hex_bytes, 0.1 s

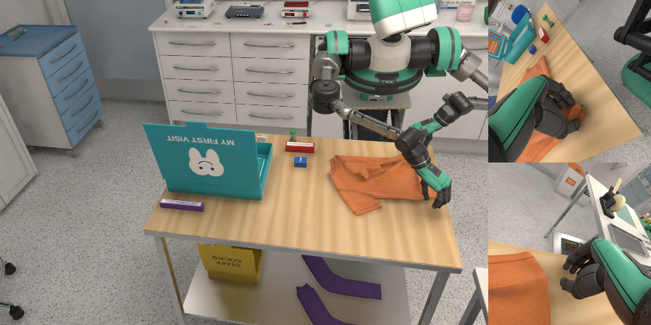R 534 900 925, 1 100 0, 80 -1 -59, 14, tips 15 32 124, 21 61 125, 4 62 125, -12 62 122, -28 64 110. L 574 908 1195, -1 100 -8, 98 0 -20, 28, tips 15 -25 125, 21 -68 125, 4 -69 125, -13 -69 122, -28 -70 110. Base. Camera 1739, -4 62 79, 100 6 0

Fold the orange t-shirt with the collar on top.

7FA7E27E2800800800D9C8008008008008008008008008008008008008008008007F48047EA80880E82AB55800800800800800800800800800800800800800800800800800800
